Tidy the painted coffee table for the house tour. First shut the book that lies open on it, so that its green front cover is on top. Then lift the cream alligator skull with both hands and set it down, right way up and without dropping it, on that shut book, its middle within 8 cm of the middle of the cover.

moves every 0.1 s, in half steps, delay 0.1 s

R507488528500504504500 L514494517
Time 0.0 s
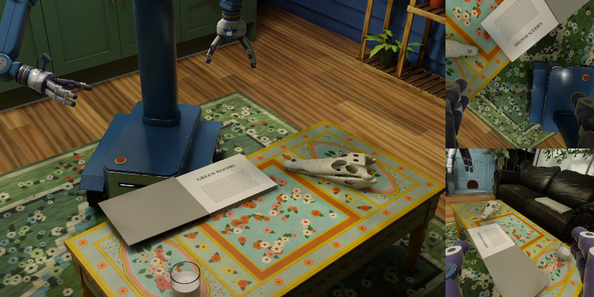C534 R392692609595527484491474404126t500425646i512574647m488574647e352627686 L505692666500600499401500516126t500575645i512426647m488426647e557597719

R507488531 L514498521e462394419
R504498522e500520504 L512504519e473440444
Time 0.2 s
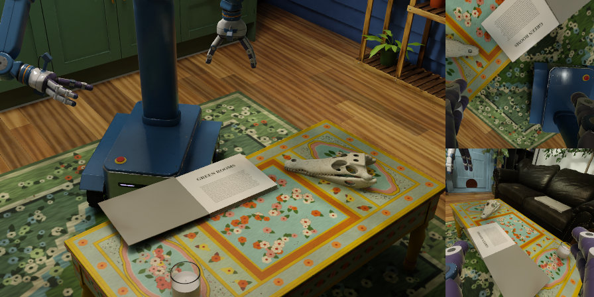C534 R393691611594528482489474404126t500425646i512574647m488574647e352624685 L505693666501600500401501516126t500575645i512426647m488426647e556593717

R502518520500500500500e503566514 L512514517e478474462
R503522514e503576514 L514526517e478484460
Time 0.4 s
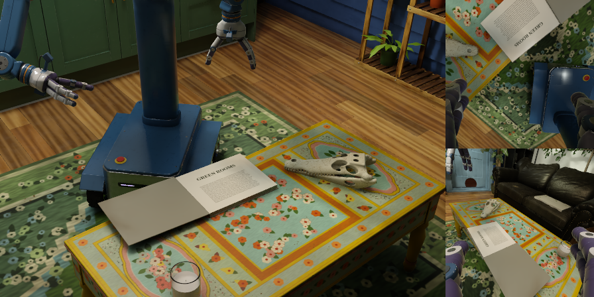C534 R393693612594528482489474404126t500425646i512574647m488574647e352621684 L505694666501600500401501516126t500575645i512426647m488426647e556590715

R503534514e504592518 L514536517e471482450
R503544514e506610524 L514544517e464474439
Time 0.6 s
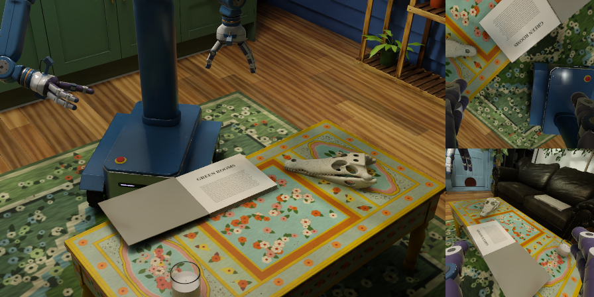C534 R393698611594528482489474404126t500425646i512574647m488574647e352627684 L505700666500600499401500516126t500575645i512426647m488426647e555595713

R501540514e504602522 L514540517e467480447
R504534518e504586518 L512534517e472492456
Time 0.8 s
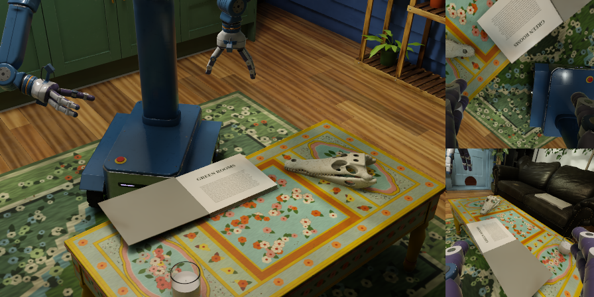C534 R393703611594528482490474404126t500425646i512574647m488574647e352631685 L505704666501600500401501516126t500575645i512426647m488426647e554596712

R504530520e503578514 L512534517e474494458
R504528520e503574514 L514532517e476496460
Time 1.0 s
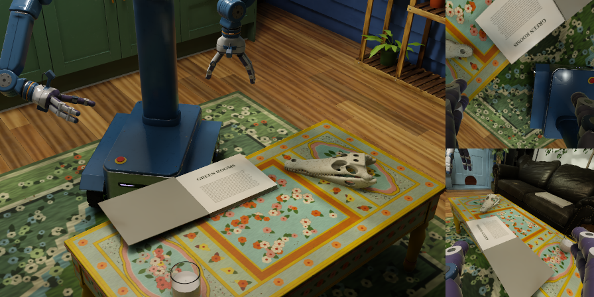C534 R393707611594528482490474404126t500425646i512574647m488574647e352637685 L505708667501600500401501516126t500575645i512426647m488426647e554599712

R504528518e503572514 L511532515e476496462
R504530518e503576514 L511534515e474496460
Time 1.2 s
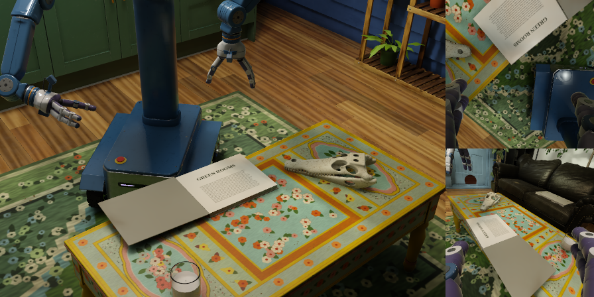C534 R393711611594528482489474404126t500425646i512574647m488574647e352641685 L505712667500600500401500516126t500575645i512426647m488426647e554603712

R504530518e503576514 L511534515e474496460
R504532518e503578514 L511534515e474496460
